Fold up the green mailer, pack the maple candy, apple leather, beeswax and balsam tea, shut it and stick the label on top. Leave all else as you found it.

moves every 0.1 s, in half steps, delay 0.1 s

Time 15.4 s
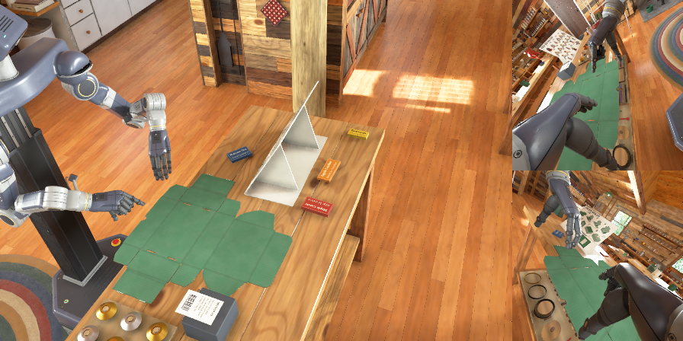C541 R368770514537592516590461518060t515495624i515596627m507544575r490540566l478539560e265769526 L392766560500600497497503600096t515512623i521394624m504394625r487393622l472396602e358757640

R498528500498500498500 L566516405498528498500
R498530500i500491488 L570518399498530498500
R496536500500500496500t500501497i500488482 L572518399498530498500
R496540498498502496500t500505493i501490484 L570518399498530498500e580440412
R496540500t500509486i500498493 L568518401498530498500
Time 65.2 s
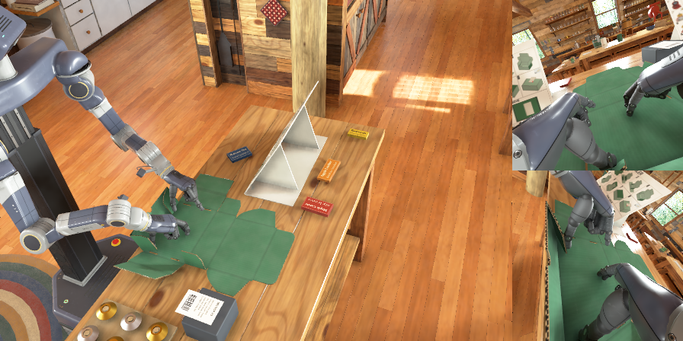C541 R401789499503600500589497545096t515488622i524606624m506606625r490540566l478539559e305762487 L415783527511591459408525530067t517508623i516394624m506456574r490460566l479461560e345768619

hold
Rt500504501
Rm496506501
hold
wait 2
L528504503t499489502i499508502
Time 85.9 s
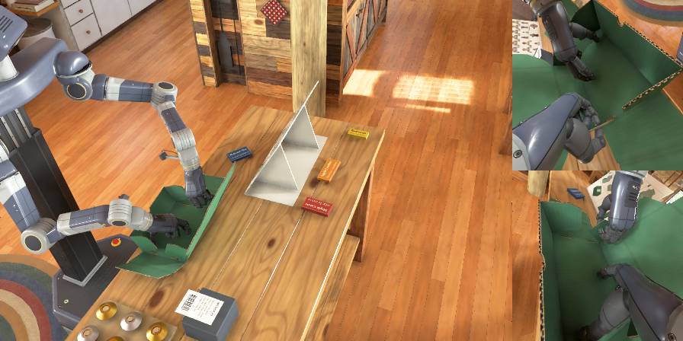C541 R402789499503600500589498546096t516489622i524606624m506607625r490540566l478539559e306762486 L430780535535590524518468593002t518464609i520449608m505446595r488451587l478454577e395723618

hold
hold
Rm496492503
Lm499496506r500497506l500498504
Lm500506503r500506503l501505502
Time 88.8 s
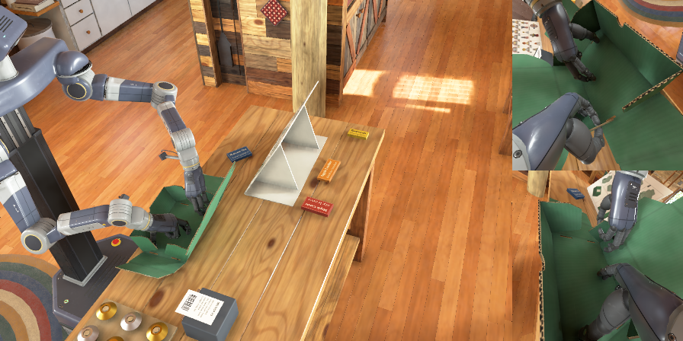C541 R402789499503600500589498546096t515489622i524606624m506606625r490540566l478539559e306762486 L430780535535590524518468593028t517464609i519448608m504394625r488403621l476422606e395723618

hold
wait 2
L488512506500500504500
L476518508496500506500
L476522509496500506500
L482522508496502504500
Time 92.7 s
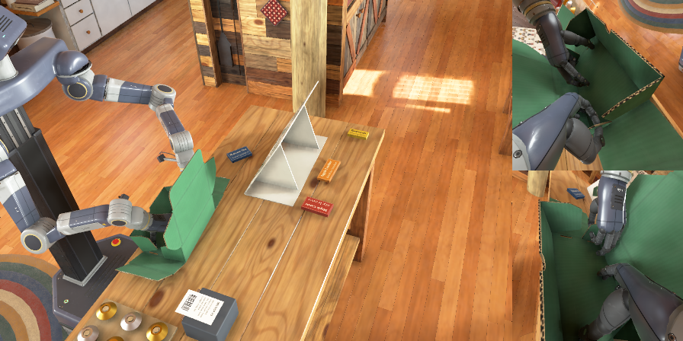C541 R402789499503600500589498546096t516489622i524606624m506607625r490540566l478539559e306762486 L425785535533593517520476595027t517463609i519449607m504395626r487393622l475410607e391729623

R494486498498500512500
R496444498498498510500t500500501m498488503
R498402502498496504500t498497501m500497501
R490388492502500500500m502507498
R473396469508508496500t498498500m502509498
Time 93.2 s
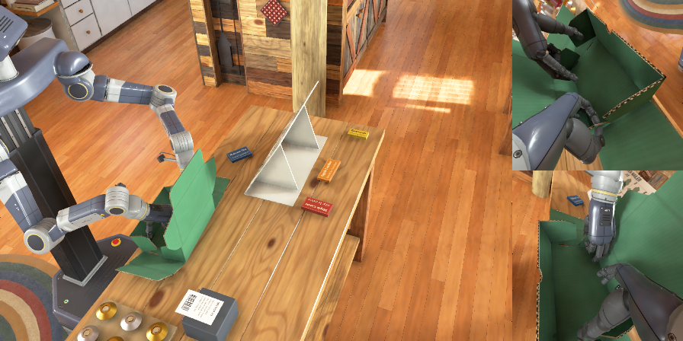C541 R400771498499600499588501547096t516488623i524606624m505599627r490540566l478539559e312757482 L425785535533593517521476595026t518463609i519449607m504396626r487393622l475410607e391729623

R453416443512518492500m502507498
R438438423516526488500m501504499
R430454411520532488500
R430464405522532488500e446518495
R432478401522530490500e450514495
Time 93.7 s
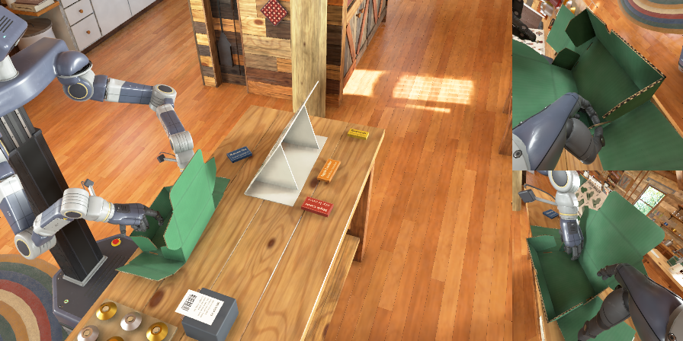C541 R385754478512598514596485523096t515487623i524606624m507606625r490540566l478539559e301760479 L425785535533593517521475595026t518463609i519449607m504396626r487393622l475410607e391729623

R436498397520528494500
R440514395520524498500
R442520393520522498500
R446534401520520500500
R456556417520516502500
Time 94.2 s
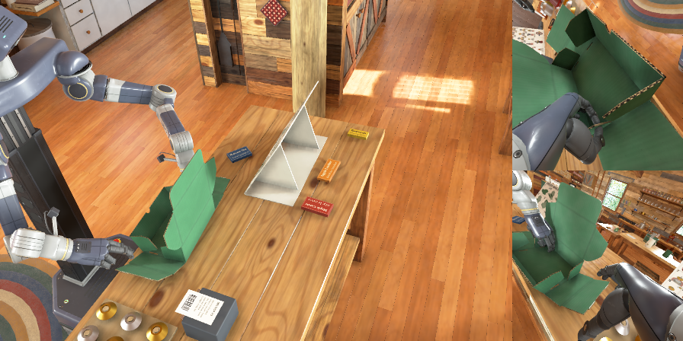C541 R369758450520593530598480497096t515487623i524606624m507606625r490540566l478539559e293762478 L425785535533593517521475595026t518463609i519449607m504396626r487393622l475410607e391729623

R471582443518512502500
R488604478516506504500
R504596516508502498500
R511554552496508482500
R513510572485512474500
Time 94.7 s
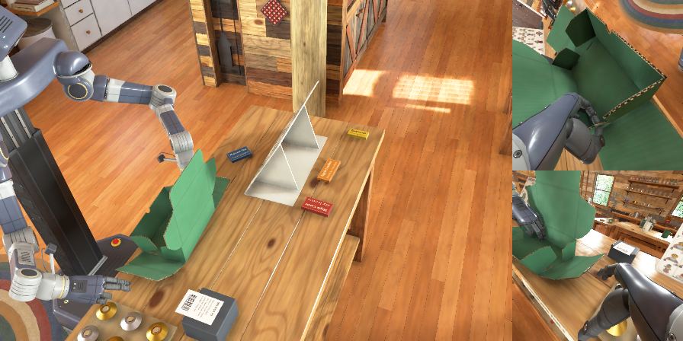C541 R367779448526589538596477488096t515487623i524606624m507606625r490540566l478539559e288767488 L425785535533593517521475595026t518463609i519449607m504396626r487393622l475410607e391729623

R511478570479512474500
R511464562474508477500
R513460560472504487500
R515462564468500495500
R517464568466500499500
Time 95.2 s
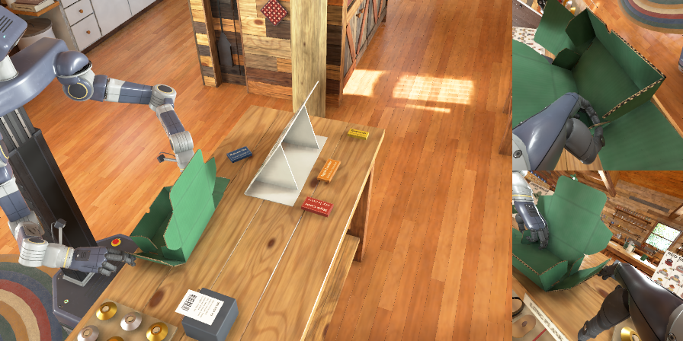C541 R370771465543589513590458491096t515487623i523606624m507606625r490540566l478539559e281772509 L425785535533593517521475595026t518463609i519449607m504396626r487393622l475410607e391729623

R519470570466500501500
R521478572466498501500
R523486570470498501500
R523492566474500501500i501500500
R519500560482506498500
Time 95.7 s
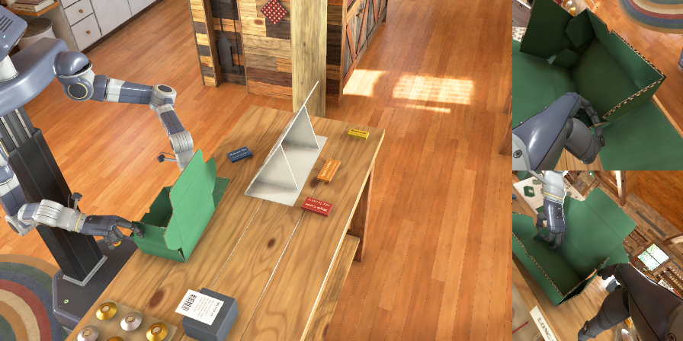C541 R376765482542590486591458503096t515487623i523606624m507606625r490540566l478539559e275772518 L425785535533593517521475595026t518463609i519449607m504396626r487393622l475410607e391729623

R513508552496516490500i501499500
R511514544504524484500i501498500
R513518534506526486500i502497501e463486547
R524518522506522490500i502495502e490494520
R542516503504516498500i502494502
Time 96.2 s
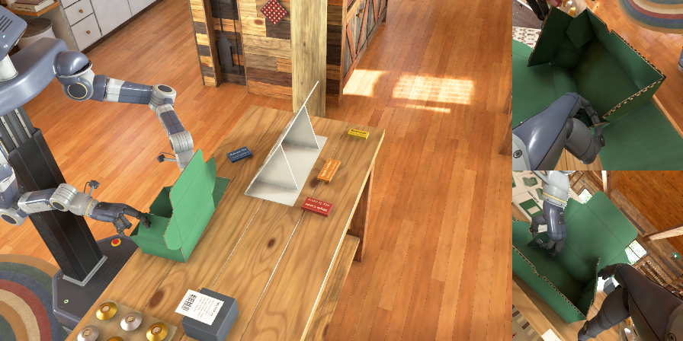C541 R380768493548585478585449485096t515487623i523602625m507606625r490540566l478539559e266769527 L425785535533593517520475595026t518463609i519449607m504396626r487393622l475410607e391729623

R554514491502510504500
R554512485
R544512491502500506500i501497501
R528510501500496510500
R516510508498494514500t500502501
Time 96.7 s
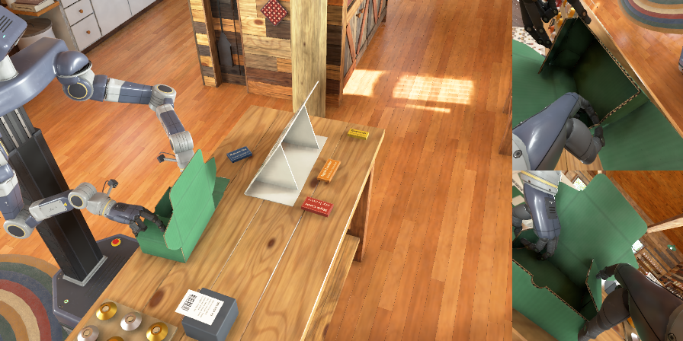C541 R391770491543588477586453481096t515486622i524597626m507606625r490540566l478539559e277772511 L425785535533593517521475595026t518463609i519449607m504396626r487393622l475410607e391729623

R512510512498492518500
R510512512498488522500t501504501
R508516510495484526500
R504516506496484522500i501500500
Rt500503501
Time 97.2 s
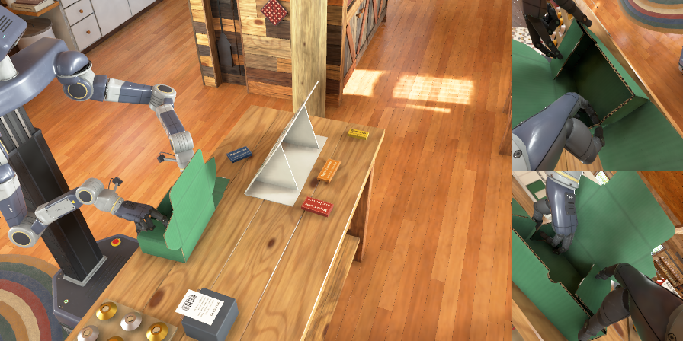C541 R393774494528593478595470493096t515488623i524598626m507606625r490540566l478539559e286771501 L425785535533593517521476595026t518463609i519449607m504396626r487393622l475410607e391729623

Ri500500499
R500502500
hold
Ri500496502
Ri500495502
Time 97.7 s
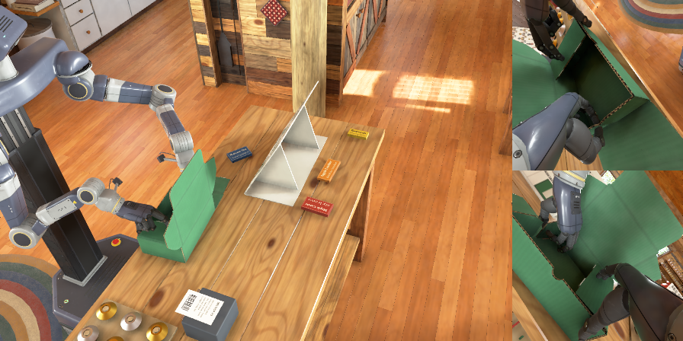C541 R393774494527594478595471493096t515489623i523599626m507606625r490540566l478539559e286771501 L425785535533593517521476595026t518463609i519449607m504396626r487393622l475410607e391729623

Rt500501500
Ri500497500
Rt500499499i500498500
Rt500498499i500499500
Rt500496498i500498501
Ri500497501
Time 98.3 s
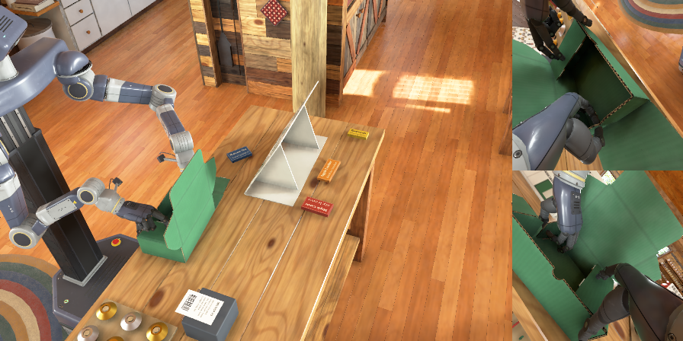C541 R393774494527594478595471493096t515486621i523598626m507606625r490540566l478539559e286771501 L425785535533593517521476595026t518463609i519449607m504396626r487393622l475410607e391729623

Ri500498500
hold
Ri500499500
Ri500497501
Rt499501500
hold
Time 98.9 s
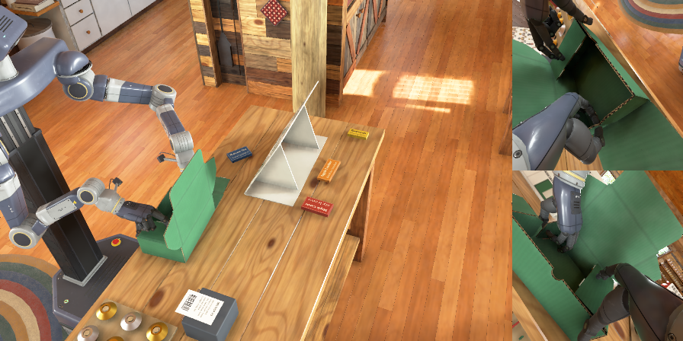C541 R393774494527594478595471493096t515483620i523598626m507606625r490540566l478539559e286771501 L425785535533593517521476595026t518463609i519449607m504396626r487393622l475410607e391729623

Ri500498500
Rt499500500
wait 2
Ri499498501
Ri499497501
Ri499496501
R500500498i500497500
R500500488504508504500
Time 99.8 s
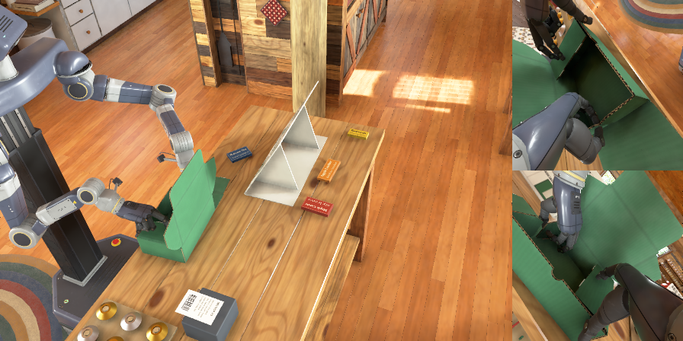C541 R393774494527594478595471493096t514483620i522597626m507606625r490540566l478539559e286771501 L425785535533593517521476595026t518463609i519449607m504396626r487393622l475410607e391729623

R500502476510516506500
R499500472514524502500t500501501
R495498474514530496500
R496504484510524498500i500499501
R498514492506512504500
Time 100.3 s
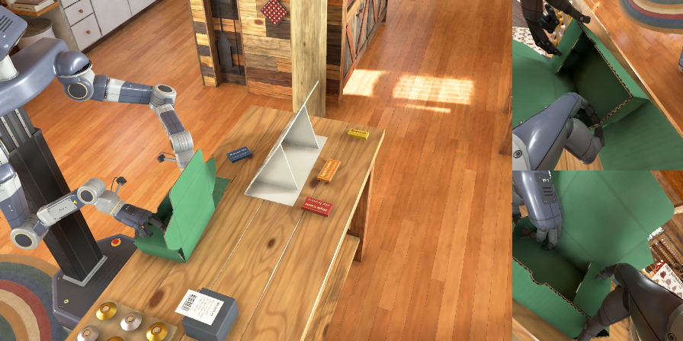C541 R392773489523596483592473471096t514483620i524596626m507606625r490540566l478539559e288770499 L425785535533593517520476595026t518463609i519449607m504395626r487393622l475410607e391729623

R502520494506506512500
R504524494506504518500t500501500
R504526494506502518500t500503501
Rt501504501i498498500
Rt501504502
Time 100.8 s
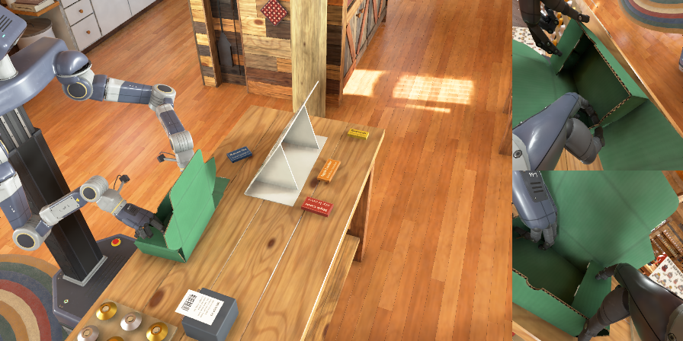C541 R392773489518597485592478468096t514483620i524597627m506607624r490540566l478539559e292769496 L425785536533593517520476595027t517463609i519449607m504394626r487393622l475410607e391729623

R500526494502502510500t501503501i498499500m500499501
Rt500501500
Rt500499500i498497501
Rm500498502
Ri498498501
Rt500501500i498498500 Lt503478483i504518488m500499499l499497500
Rt501503502i498499500m500498501 L498514502t501491494i501507496m500499500l500499500
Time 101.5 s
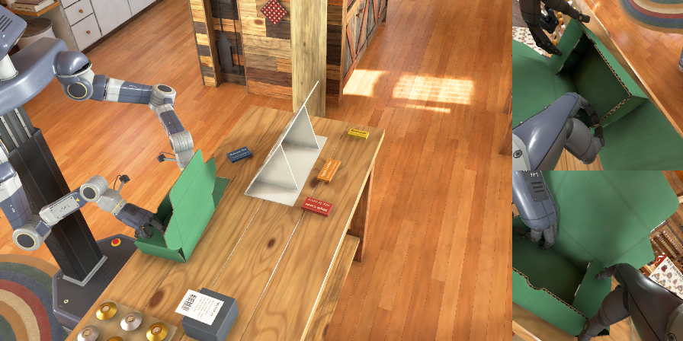C541 R392773489518597484592478469096t514483620i523597627m506607625r490540566l478539559e292769496 L425785536533593517520476595027t517463609i519449607m504394626r487393622l475410607e391729623

Rt501504502i498501499 L500508502t500501500i500500501m500500501l500501500e506490496
Rt501504502 L500502502t500502499i500499500m500501501
Rt500503501 L500498500t501504499i500498500
Rt500503501 L498494496t501504499i500496499m501502500
Rt500503501m500496502 L498486492t500508499i498489500m501539489r501542495l502533495
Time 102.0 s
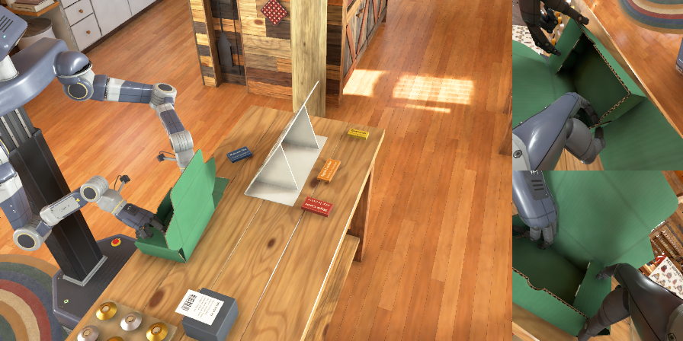C541 R393774488518597484592478468096t515487623i522599626m506609624r490540566l478539559e292769496 L425785536532593519520473594031t518466608i519447608m503394626r487393622l475410607e392727622

Rt500501501i499498501 L496470490t498512499i498482500m501557471r502562473l504550476
Ri499497501m500494502 L494458488t498512498i498482500m502550462r503557456l504542466
Ri499496501m501493502 L494450490t498509499i498487500m500524468r503526459l502518467
Rt500499500i500496501m501492503 L498446496498500500500t499504500m500510480r501507474l501504479
Rt500499500 L502450524488494500500t500501500m501503492r500501487e495488544
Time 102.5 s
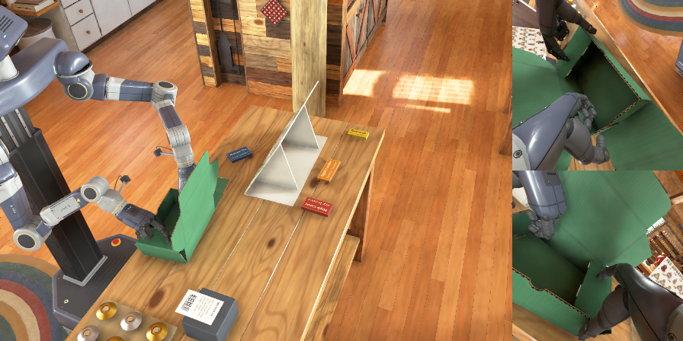C541 R393774488518597484592478468096t515489623i522599626m506609625r490540566l478539559e292769496 L424774534532593520520473594026t516481607i517426607m505454586r490460578l479461571e395723621

Rt500499500m501492502 L505458558476488500500m501502492r500501494l501501494
Rm500491502 L510480584466484497500r500500498l500500498
L516504596462478497500m500500494r500500498l500500498
L522522596468474499500l500500498e406562594
Rm500490502 L528534589478472500500r500500498e415548566
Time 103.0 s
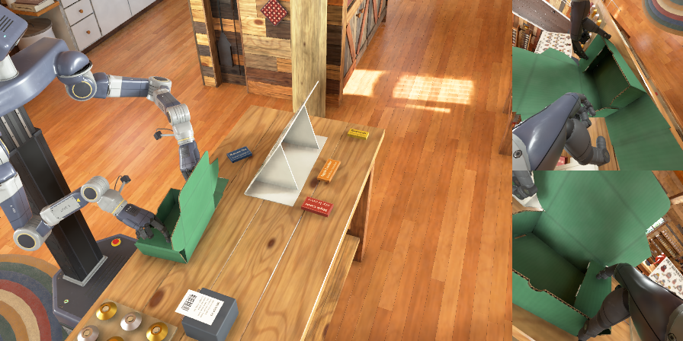C541 R393774488518597484592477468096t515488623i523598626m506609625r490540566l478539559e292769496 L427769553533594499505500600026t516482607i516425607m506456575r490461568l479462562e377734648

L534546579488470502500l500500498e431540541
Rm500489502 L539550571494470502500r500499499e448532523
L533542559498476502500l500499499
Rm500488502 L523532542500482502500r500499499
Ri500498500 L512518522500490502500
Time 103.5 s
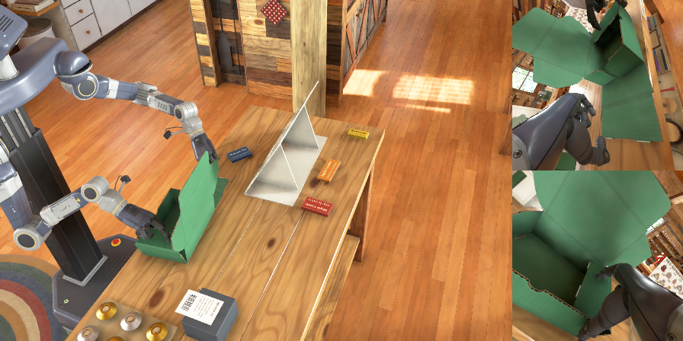C541 R393774488518597484592477468096t515488623i523598626m506608625r490540566l478539559e292769496 L436780573533595498480509598026t516482607i516425607m506456574r490460567l479461560e363742655

hold
Rm500488501 L500500498
Rm500487502
Ri500497501m500487502
hold
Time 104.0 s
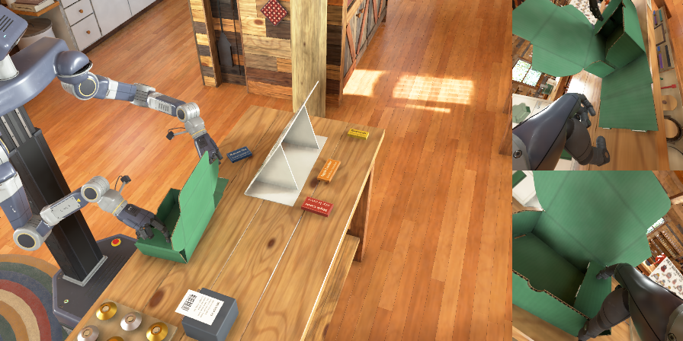C541 R393774488518597484592477468096t515488623i523598626m506608625r490540566l478539559e292769496 L437782575532595499477509597026t516482607i516425607m506456574r490460566l479461560e362742655

Rm500486502 L498498498
Ri500496501
L498498496
Rm500485502
L498498498
hold
L496510498500498500500
Rm500485502 L494530496500496500500
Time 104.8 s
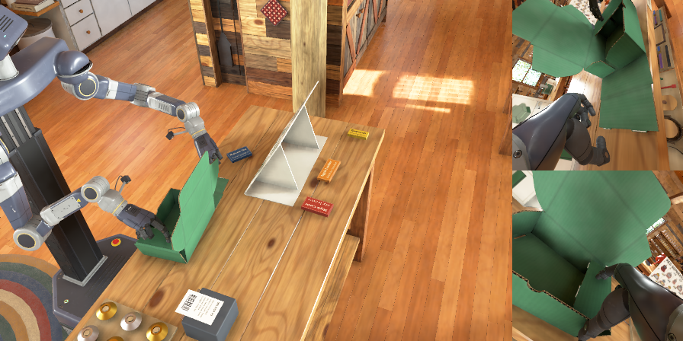C541 R393774488518597484592477468096t515488623i523597626m507608625r490540566l478539559e292769496 L437782575532595499477509597026t516482607i516425607m506456574r490460566l479461560e362743655

L492544494
Rm500484503 L494546494
L496538494
L496524494
R494526500m499484502 L496512490
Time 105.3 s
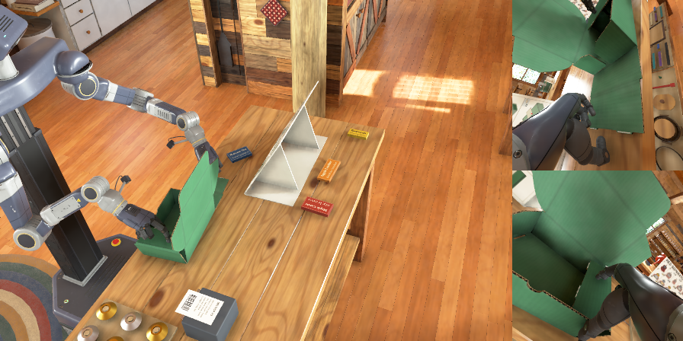C541 R393774488518597484592477468096t515488623i523597626m507607625r490540566l478539559e292769496 L435792574532595499475509596026t516482607i516425607m506456574r490460566l479461560e359748652

L494504484
Ri499498500m499484502 L490502478e508500496
L489500474t501500500
L490498478
Ri500498501m500483502 L492492482500500500500t502499500
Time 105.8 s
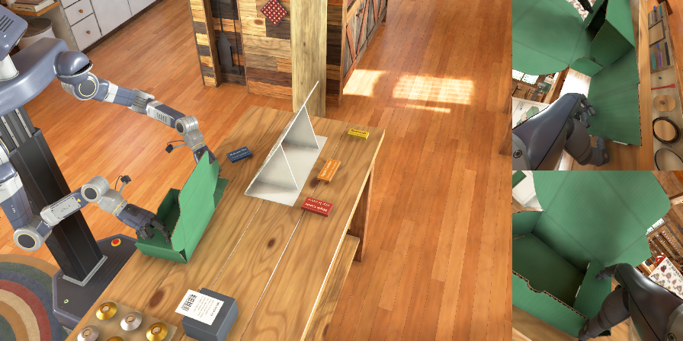C541 R393774488518597483592477468096t515488623i522597626m505607625r490540566l478539559e292769496 L434793570532595500475509596027t514483607i516425607m506456574r490460566l479461560e360748651

L494484486t503498499
Ri501497501 L494474488496500502500
Ri501498500 L492464486494500502500t504497498
L492456482492500502500t503497498
L491454474490500504500
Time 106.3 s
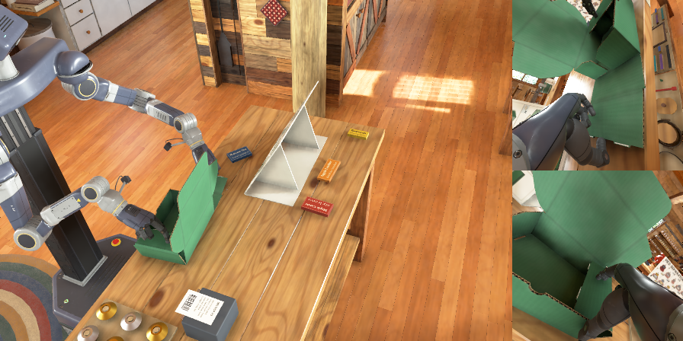C541 R393774487518597483592477468096t515487623i522597626m505606625r490540566l478539559e292769496 L434787569532595498475511596028t515483608i516425607m506456574r490460566l479461560e362747652

Ri501497501m501485502 L485452464488500506500t503496497
Rm502485502 L491456476484498506500t501498499
L502462508474498509500t499501500
Ri501498500m501486502 L513482536468500511500t498502501
Ri500499500 L521518554464500513500
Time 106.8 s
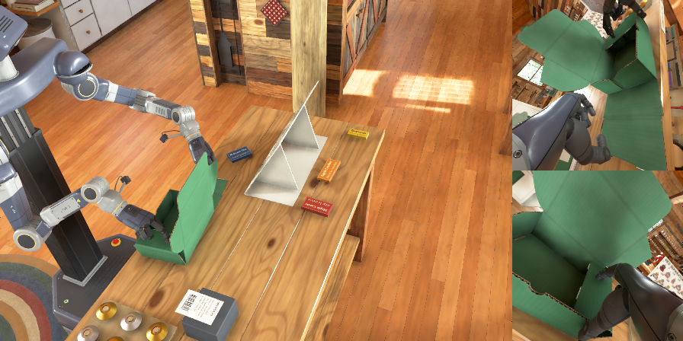C541 R393774487518597483592477468096t515487623i523597627m506605625r490540566l478539559e292769496 L432776565525595481474526593025t517480606i516425607m506456574r490460566l479461560e359748652

Rt501501500 L519548546466500513500e456536487
L508566520474500509500e467534475
L500558500484500504500e479528474
Rt499499500m501487502 L498530494492500502500
hold
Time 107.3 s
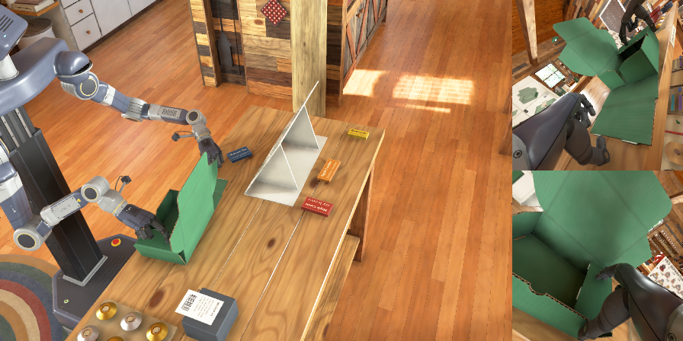C541 R393774487518597483592477468096t516488623i523597626m506605625r490540566l478539559e292769496 L435788572518589458471546584026t516482606i516425607m506456574r490460566l479461560e351756647

hold
hold
L498498500516500494500
R494528502m501487503 L498498500532500489500
R494530502 L496496500544500485500
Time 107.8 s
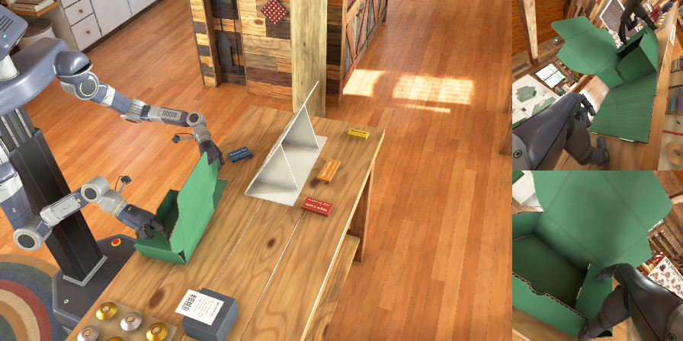C541 R393774487518597483592477468096t515487623i523597626m506606625r490540566l478539559e292769496 L435789572520591465472540587026t516482606i516425607m506456574r490460566l479461560e353754649

R494530500m501488503 L496500498548500483500
R494532500 L496512494542500485500e534468515
R494534498 L496524490530500489500
Rm501487503 L498524490516500492500
L498518490
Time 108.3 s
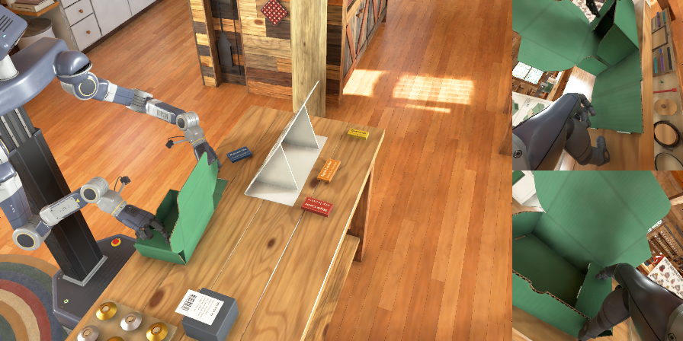C541 R393774487519597483592476468096t515487623i523598626m507606625r490540566l478539559e291769497 L434792573532595499475510596026t516482606i516425607m506456574r490460566l479461560e359748652

Ri499497501 L496510486
R496532500 L492504480
L491502474
L491502472t501500500
Ri500498500 L492496478t502499500
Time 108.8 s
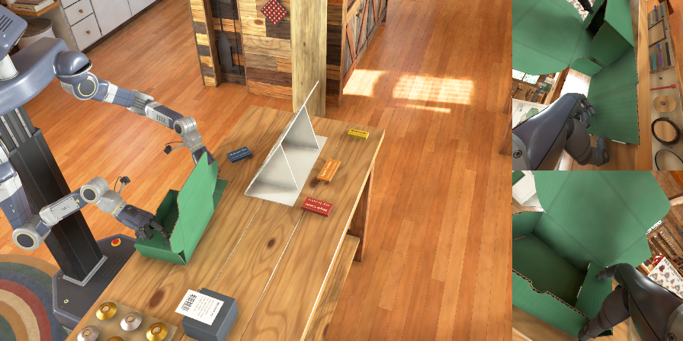C541 R393774487519597483592476468096t515487623i523598626m506607625r490540566l478539559e291769497 L433793569533594500475509596027t514483607i516425607m506456574r490460566l479461560e360749650

Ri500498500 L494490482t503498500
Ri500499500 L496484486498500502500t504497499
Rm502487502 L494482486496500502500t505496498
L494480486
Ri501498500m503486502 L496480488t504495497
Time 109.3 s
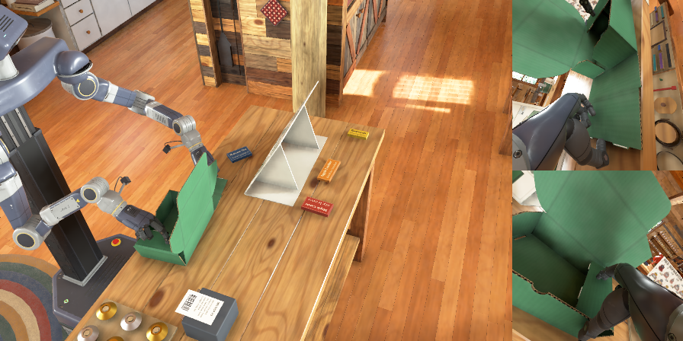C541 R393774487519597482591476467096t515487623i522599626m505607625r490540566l478539559e291769497 L433790567532595499475509596029t515484608i516425607m506456574r490460566l479461560e361748650

L494486488
Ri501497501 Lt504494496
Ri501495502m503485503
hold
Ri501496501m503485503 Lt499500500
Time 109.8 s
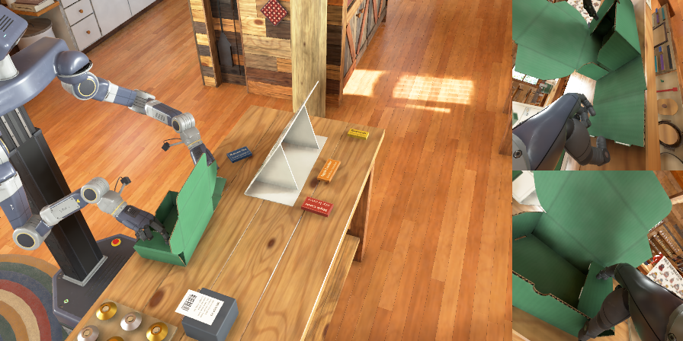C541 R393774486519597482591476467096t515488623i523598626m506607625r490540566l478539559e291769497 L432788566532595498475510596023t519479605i516425607m506456574r490460566l479461560e361748650

Ri500497500 Lt497503502
Ri500498500 L502500500
Ri500499500m502485503 L502500498500498502500
L510492494502488510500
L520484490506476518500e542480483
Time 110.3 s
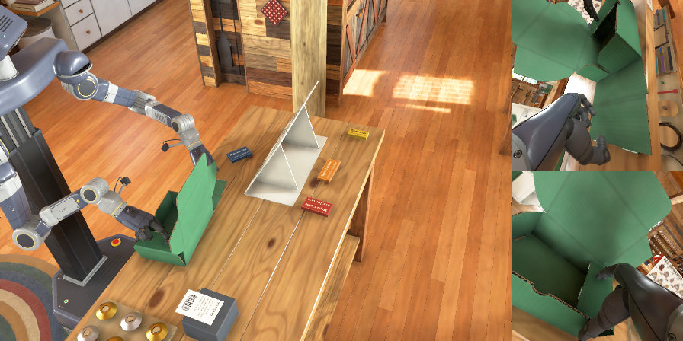C541 R393774486519597482591476467096t515488623i524598626m507607625r490540566l478539559e291769497 L432788566530595499473510596025t516481606i516425607m506456574r490460566l479461560e363748649

Rm502484502 L528480487509464526500e559472471
L532482483509458530500e565468459
Ri499498500 L534490483509456532500
Rm502484503 L536498485509456532500
L534502485509456532500
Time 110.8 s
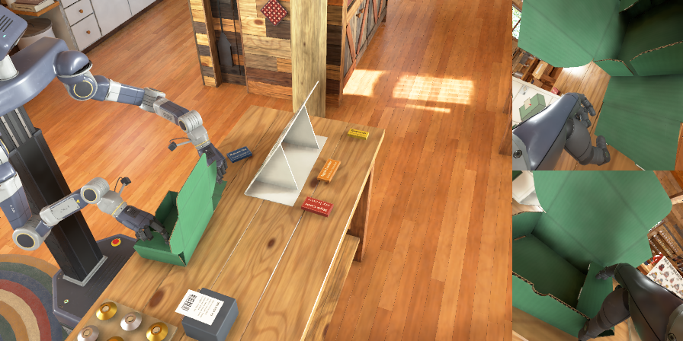C541 R393774486519597482591476467096t515488623i523598626m507607625r490540566l478539559e291769497 L440784563501599512441491580025t516481606i516425607m506456574r490460566l479461560e380739638

L530508485509460528500
Ri500498501m502484503 L518528490506474516500
Ri500497501 L504546498
L498542500
L496524500
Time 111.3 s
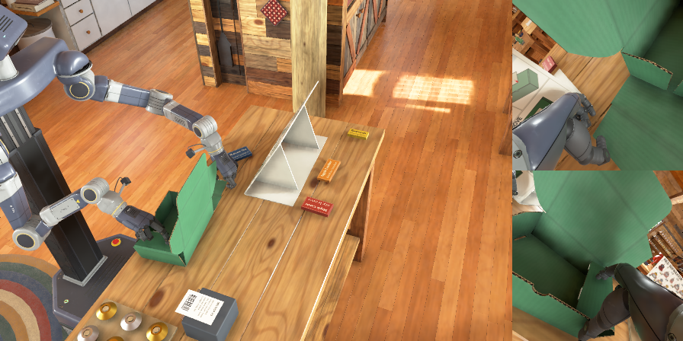C541 R393774486519597482591476467096t515488623i523598626m506607625r490540566l478539559e291769497 L444791561481597515426476563025t516481606i516425607m506456574r490460566l479461560e384738629

Ri499497501 L488512502e496504508
L482506506
L476506508
L472506507i500499501
Ri500498500 L472506509
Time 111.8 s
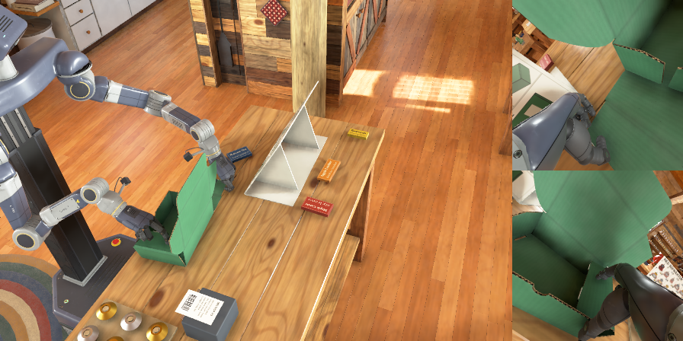C541 R393774486519597482591476467096t515488623i523598627m506607625r490540566l478539559e291769497 L441792562482597514426477563026t516481606i516424607m506456574r490460566l479461560e382740632

Ri500499500m502483503 L472504507i500501501
Ri500500499 L484500506i500502502
Ri500501500 L496492502
Rm501483503 L496478500i500503501
Rt501501500i500499500 L488466502498502500500i501504499
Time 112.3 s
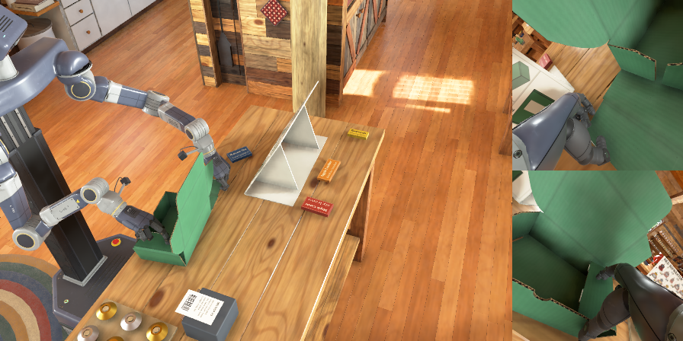C541 R393774486519597482592476468096t515487623i523598626m507607625r490540566l478539559e291769497 L437791563482597514426477563027t516481606i516423609m506456574r490460566l479461560e380741634

Ri501499500 L466470509478510494500e459520545
Ri501500500 L444480515458520485500
L434484517448522481500i500500499
L434488515448522481500i500499500
L440496515460516479500
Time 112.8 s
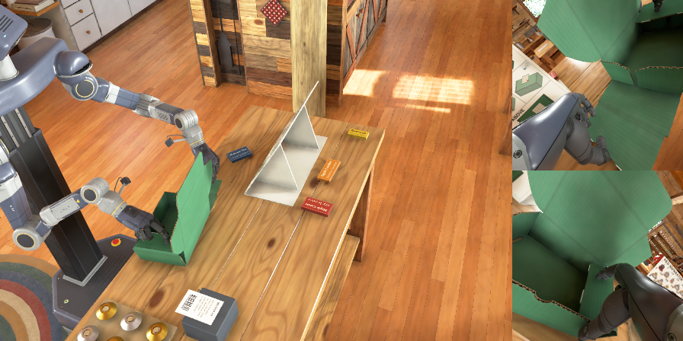C541 R393774487519597482592476468096t516488623i523598626m506607625r490540566l478539559e291769497 L425785566494599486435507575025t516481606i517426608m506456574r490460566l479461560e355754647

L444504515474510479500
L446508515480508482500
L452508513484506482500e406516498
L460508509490504482500e451470559
Ri500500499 L462514509494502486500e498418616
